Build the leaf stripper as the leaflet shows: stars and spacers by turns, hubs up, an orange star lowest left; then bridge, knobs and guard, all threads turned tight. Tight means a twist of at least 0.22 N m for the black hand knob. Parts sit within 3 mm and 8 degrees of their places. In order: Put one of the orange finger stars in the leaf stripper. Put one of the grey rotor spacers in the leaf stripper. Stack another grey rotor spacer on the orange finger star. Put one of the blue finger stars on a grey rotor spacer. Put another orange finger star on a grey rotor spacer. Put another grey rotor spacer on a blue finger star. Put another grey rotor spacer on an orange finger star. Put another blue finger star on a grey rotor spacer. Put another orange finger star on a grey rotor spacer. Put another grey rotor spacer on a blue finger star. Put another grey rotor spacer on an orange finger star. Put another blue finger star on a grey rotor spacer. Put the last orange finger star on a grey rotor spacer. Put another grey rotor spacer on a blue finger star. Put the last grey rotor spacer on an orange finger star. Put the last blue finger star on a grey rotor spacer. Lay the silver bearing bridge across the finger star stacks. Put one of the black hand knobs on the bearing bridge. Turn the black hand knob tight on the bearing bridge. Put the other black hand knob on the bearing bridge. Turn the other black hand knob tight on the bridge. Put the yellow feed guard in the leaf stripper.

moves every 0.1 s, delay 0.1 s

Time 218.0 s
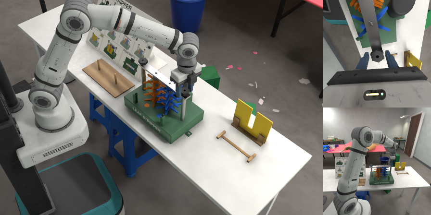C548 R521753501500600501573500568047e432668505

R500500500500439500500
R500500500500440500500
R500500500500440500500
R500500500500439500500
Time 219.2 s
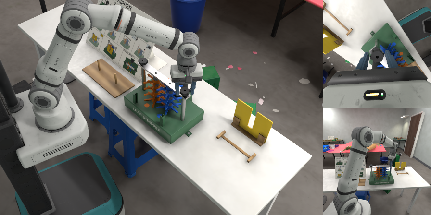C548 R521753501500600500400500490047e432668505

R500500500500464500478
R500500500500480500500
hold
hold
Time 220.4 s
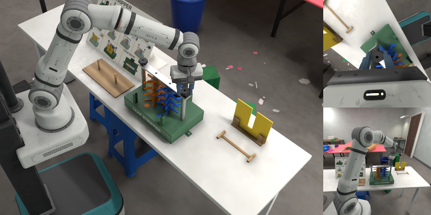C548 R521753501500600500400500494035e432668505

R500500500500561500500
R500500500500561500500
R500500500499561500500
R500500500499561500500
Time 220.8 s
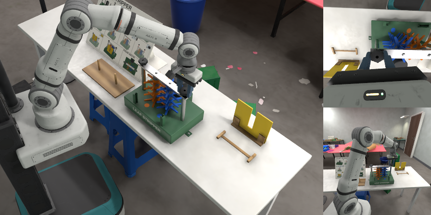C548 R521753501499600500430499572035e432668505

R500500500500561500500
R500500500500561500500
R500500500499561500500
R500500500499561500500
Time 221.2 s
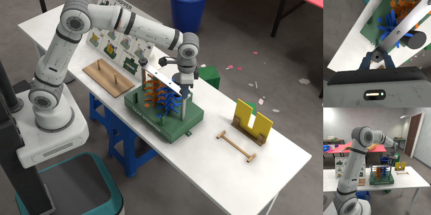C548 R520754501500600501510499600035e432668505

R500500499500561500500
R500500499500561500500
R500500499500561501500
R500500499500561501500
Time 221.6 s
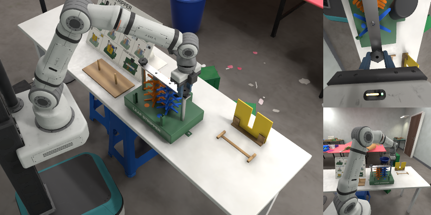C548 R521754501500600501582499557035e432667505

R500500499500560501500
R500500499500560501500
R500500499500561501500
R500500499500561501500
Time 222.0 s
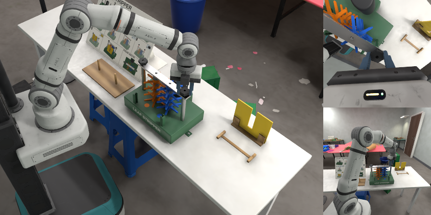C548 R521754501501600500597499475035e432667505

R500500499500561500500
R500500499500559500500
R500500499500549500500
R499500499500536500500
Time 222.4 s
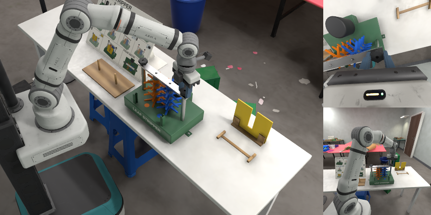C548 R521754501501600500546500411035e432667505

R499500499500520500500
hold
hold
hold
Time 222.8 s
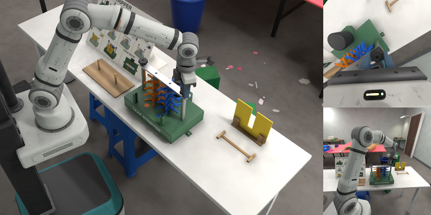C548 R521754501501600500523500403035e432667505

R499500499500500500512
hold
hold
hold
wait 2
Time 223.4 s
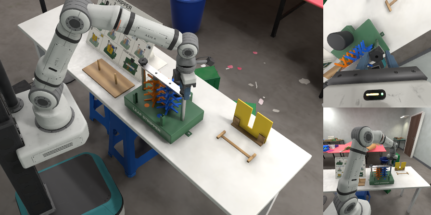C548 R521754501501600500522500403047e432667505

R500500500500492500500
R500500501500478500500
R500500501500462500500
R500500500500450500500
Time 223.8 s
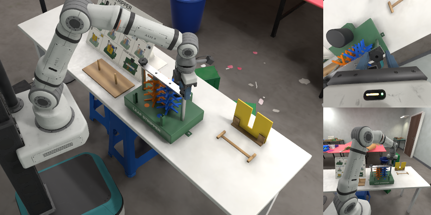C548 R521754501501600500535499406047e432667505

R500499500500442501500
R500499500500440501500
R500500500500439500500
R500500500501439500500
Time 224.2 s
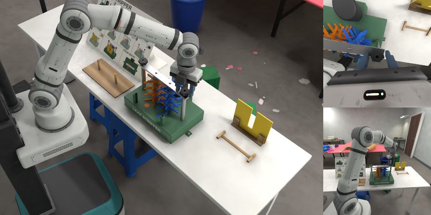C548 R521754501500600500591500458047e432668505

R500500500501439500500
R500500500500439500500
R500500499500439500500
R500499500500439500500
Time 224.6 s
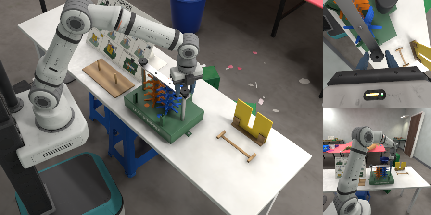C548 R521754501500600501591500542047e432668505

R500500500500440500500
R500500500500440500500
R500499500500439500500
R500500500500439500500
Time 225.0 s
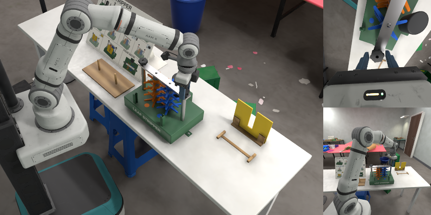C548 R521754501500600500528500596047e432668505

R500500500500439500500
R500500500500439500500
R500499500500439500500
R500500500500439500500
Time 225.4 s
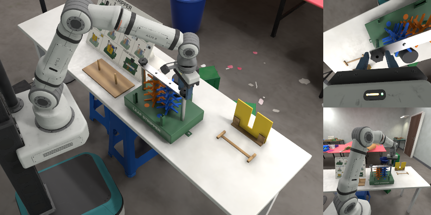C548 R521754501500600500444500583047e432668505

R499500500500439500500
R500500500500439500500
R500499500500440500500
R500500500500440500500
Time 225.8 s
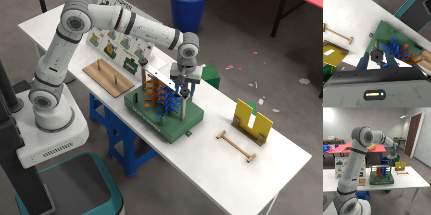C548 R521754501500600500401500511047e432668505

R500500499500446500500
R500500500500457500500
R500499500500472500478
R500500500500487500500
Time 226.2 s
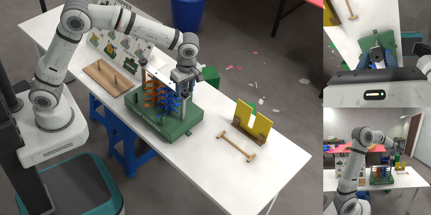C548 R521754501500600499420500440047e432668505

hold
hold
hold
hold
hold
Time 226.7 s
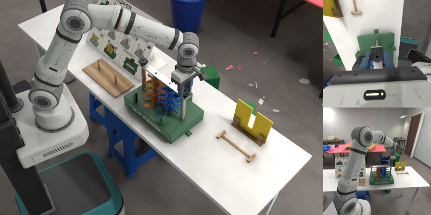C548 R521754501500600499427500432035e432668505

hold
R500500500500514500500
R500500500500530500500
R500500500500546500500
R500500500500555500500
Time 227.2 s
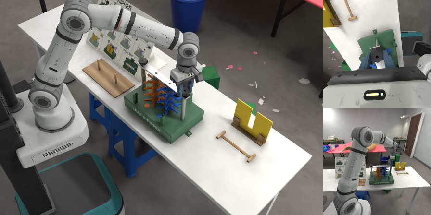C548 R521754501500600499411500454035e432668505

R500500500500560500500
R500500500500561500500
R500500500500561500500
R500500500500561500500
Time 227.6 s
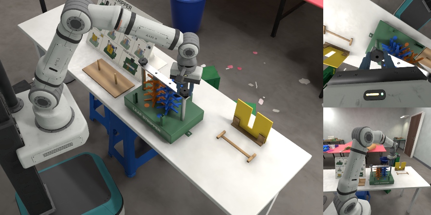C548 R521754501500600500407500536035e432668505

R500500500500561500500
R500500500500561500500
R500500500500561500500
R500500500500561500500
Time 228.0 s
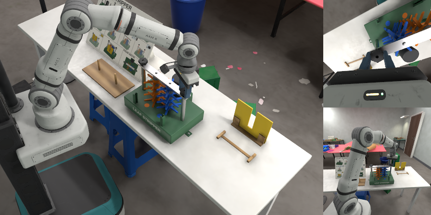C548 R521754501500600500467499594035e432668505

R500500500500561500500
R500500500500561500500
R500500499500561500500
R500500499500561500500
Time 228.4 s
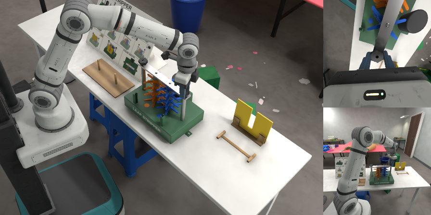C548 R521754501500600501551499586035e432668505

R500500499500561500500
R500500499500560501500
R500500499500560501500
R500500499500561501500
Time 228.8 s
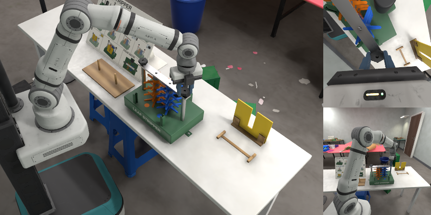C548 R521754501501600501598499518035e432667505

R500500499500561501500
R500500499500561500500
R500500499500561500500
R500500499500559500500
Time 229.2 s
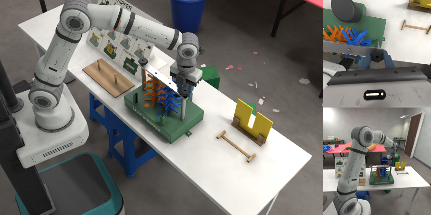C548 R521754501501600500577499437035e432667505

R500500499500549500500
R500500499500536500500
R500500499500520500500
hold
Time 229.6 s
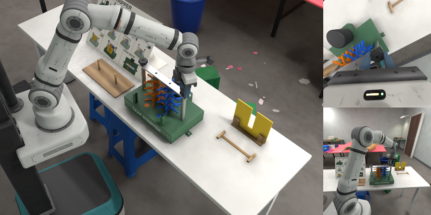C548 R521754501501600500525500403035e432667505

hold
hold
R500500499500500500512
hold
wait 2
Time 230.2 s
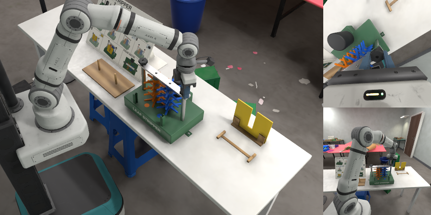C548 R521754501501600500522499402038e432667505

hold
hold
R499500500500492500500
R499500501500478500500
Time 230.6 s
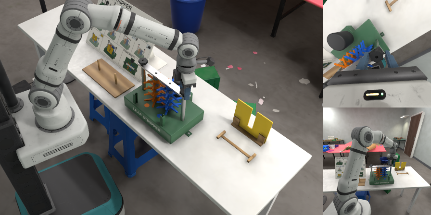C548 R521754501501600500522499403047e432667505

R500500501500463500500
R500500500500450500500
R500500500500442501500
R500499500500439501500
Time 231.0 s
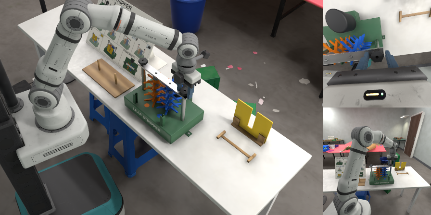C548 R521754501501600500572499431047e432667505

R500500500500439500500
R500500500501439500500
R499500500501439500500
R500500500500439500500
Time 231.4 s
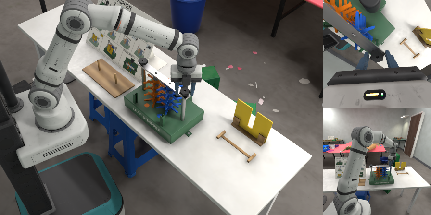C548 R521754501500600501599500511047e432668505

R500500499500440500500
R500499500500440500500
R500500500500439500500
R500499500500439500500
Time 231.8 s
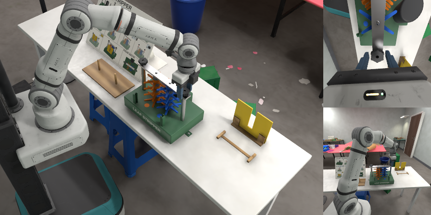C548 R521754501500600501557500582047e432668505

R500500500500439500500
R500500500500439500500
R500500500500439500500
R500499500500439500500
